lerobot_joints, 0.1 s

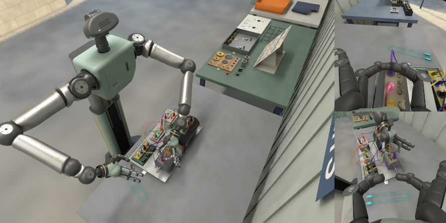R joints 38 99 -65 116 -19 39 141, 431 -320 252, 30 81 -51, 94 -34 3, 22, tips 0 -21 129, 23 103 129, 0 19 131, -23 101 131. L joints 72 21 -107 86 -9 13 153, 516 -172 146, 1 -89 -46, -100 0 -2, 0, tips 0 9 128, 23 -99 132, 0 -3 130, -23 -102 130. Torso joints 821. Base. Camera 905 -640 1247, -38 54 -75, 84 55 -4
{"right_j1.pos": 37.5, "right_j2.pos": 99.0, "right_j3.pos": -64.8, "right_j4.pos": 115.8, "right_j5.pos": -19.2, "right_j6.pos": 39.4, "right_j7.pos": 140.8, "right_grip.pos": 17, "right_thumb_x.pos": 0.0, "right_thumb_y.pos": -21.0, "right_thumb_z.pos": 129.2, "right_index_x.pos": 23.0, "right_index_y.pos": 102.9, "right_index_z.pos": 128.7, "right_middle_x.pos": 0.0, "right_middle_y.pos": 18.7, "right_middle_z.pos": 130.5, "right_ring_x.pos": -23.0, "right_ring_y.pos": 101.1, "right_ring_z.pos": 130.6, "left_j1.pos": 72.0, "left_j2.pos": 20.8, "left_j3.pos": -107.2, "left_j4.pos": 86.4, "left_j5.pos": -9.1, "left_j6.pos": 13.5, "left_j7.pos": 152.8, "left_grip.pos": 0, "left_thumb_x.pos": 0.0, "left_thumb_y.pos": 8.7, "left_thumb_z.pos": 128.1, "left_index_x.pos": 23.0, "left_index_y.pos": -99.1, "left_index_z.pos": 132.3, "left_middle_x.pos": 0.0, "left_middle_y.pos": -2.8, "left_middle_z.pos": 129.8, "left_ring_x.pos": -23.0, "left_ring_y.pos": -101.9, "left_ring_z.pos": 129.9, "t1.pos": 820.7, "forward.pos": 0.0, "left.pos": 0.0, "turn_left.pos": 0.0}

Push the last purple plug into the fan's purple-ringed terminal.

{"right_j1.pos": 37.6, "right_j2.pos": 98.8, "right_j3.pos": -64.7, "right_j4.pos": 115.6, "right_j5.pos": -19.4, "right_j6.pos": 39.4, "right_j7.pos": 140.8, "right_grip.pos": 17, "right_thumb_x.pos": 0.0, "right_thumb_y.pos": -20.7, "right_thumb_z.pos": 128.8, "right_index_x.pos": 23.0, "right_index_y.pos": 103.1, "right_index_z.pos": 128.5, "right_middle_x.pos": 0.0, "right_middle_y.pos": 18.8, "right_middle_z.pos": 130.4, "right_ring_x.pos": -23.0, "right_ring_y.pos": 103.7, "right_ring_z.pos": 128.0, "left_j1.pos": 70.9, "left_j2.pos": 20.2, "left_j3.pos": -107.4, "left_j4.pos": 84.8, "left_j5.pos": -8.9, "left_j6.pos": 14.0, "left_j7.pos": 152.1, "left_grip.pos": 0, "left_thumb_x.pos": 0.0, "left_thumb_y.pos": -12.2, "left_thumb_z.pos": 111.2, "left_index_x.pos": 23.0, "left_index_y.pos": -93.4, "left_index_z.pos": 136.5, "left_middle_x.pos": 0.0, "left_middle_y.pos": 27.4, "left_middle_z.pos": 99.4, "left_ring_x.pos": -23.0, "left_ring_y.pos": -94.1, "left_ring_z.pos": 135.6, "t1.pos": 820.3, "forward.pos": 0.0, "left.pos": 0.0, "turn_left.pos": 0.0}
